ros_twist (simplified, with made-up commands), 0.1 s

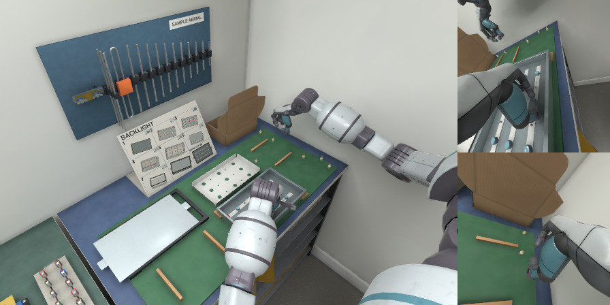R 771 -560 950, 0 0 -100, 94 -34 0, 16, tips 24 33 133, 26 83 135, 9 54 93. L 523 -186 869, 0 0 -100, -42 91 0, 1, tips 24 -42 133, 27 -71 136, 9 -56 79. Base. Camera 162 448 1783, 52 -54 -65, -71 -70 1

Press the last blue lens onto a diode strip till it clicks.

right_twist: {linear: {x: 0.000, y: 0.000, z: 0.000}, angular: {x: 0.00, y: 0.00, z: 0.00}}
right_gripper: {position: 0.016}
right_thumb: {thumb_x: 0.000, thumb_y: 0.000, thumb_z: 0.000}
right_index: {index_x: 0.000, index_y: 0.000, index_z: 0.000}
right_middle: {middle_x: 0.000, middle_y: 0.000, middle_z: 0.000}
left_twist: {linear: {x: 0.000, y: 0.001, z: -0.006}, angular: {x: 0.00, y: 0.00, z: 0.00}}
left_gripper: {position: 0.000}
left_thumb: {thumb_x: 0.000, thumb_y: 0.000, thumb_z: 0.000}
left_index: {index_x: 0.000, index_y: 0.000, index_z: 0.000}
left_middle: {middle_x: 0.000, middle_y: 0.000, middle_z: 0.000}
cmd_vel: {linear: {x: 0.000, y: 0.000}, angular: {z: 0.00}}
